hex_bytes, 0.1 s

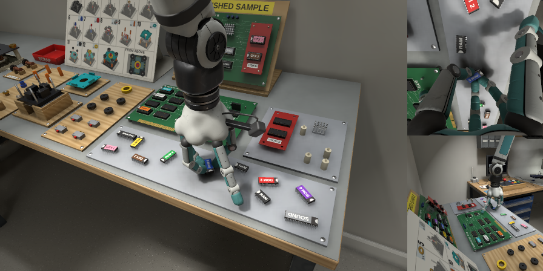R -21 392 381, 0 100 0, -99 0 -17, 13, tips 0 -15 146, 106 -35 135, 8 12 146, -8 12 146, -107 -35 134. Camera 406, -5 64 77, 100 7 0

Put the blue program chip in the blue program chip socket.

7FA802794800800800FFF8008008007F080380B800800800800800800811809809
